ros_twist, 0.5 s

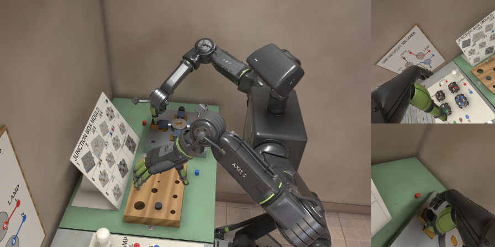R 493 -319 95, 0 0 -100, 21 -98 0, 35, tips 15 22 124, 24 72 125, 6 72 125, -10 40 66, -22 39 59. L 352 390 470, 0 0 -100, -100 0 0, 96, tips 15 12 123, 21 -106 124, 4 -106 125, -13 -107 122, -28 -104 102. Base. Camera 255 1014 1173, 5 -77 -63, -100 -9 3

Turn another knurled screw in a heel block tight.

right_twist: {linear: {x: -0.001, y: 0.000, z: -0.001}, angular: {x: 0.01, y: 0.01, z: 2.00}}
right_gripper: {position: 0.035}
right_thumb: {thumb_x: 0.000, thumb_y: 0.000, thumb_z: 0.000}
right_index: {index_x: 0.000, index_y: 0.000, index_z: 0.000}
right_middle: {middle_x: 0.000, middle_y: 0.000, middle_z: 0.000}
right_ring: {ring_x: 0.000, ring_y: 0.000, ring_z: 0.000}
right_little: {little_x: 0.000, little_y: 0.000, little_z: 0.000}
left_twist: {linear: {x: 0.000, y: -0.002, z: 0.000}, angular: {x: 0.00, y: 0.00, z: 0.00}}
left_gripper: {position: 0.096}
left_thumb: {thumb_x: 0.000, thumb_y: 0.000, thumb_z: 0.000}
left_index: {index_x: 0.000, index_y: 0.000, index_z: 0.000}
left_middle: {middle_x: 0.000, middle_y: 0.000, middle_z: 0.000}
left_ring: {ring_x: 0.000, ring_y: 0.000, ring_z: 0.000}
left_little: {little_x: 0.000, little_y: 0.000, little_z: 0.000}
cmd_vel: {linear: {x: 0.000, y: 0.000}, angular: {z: 0.000}}
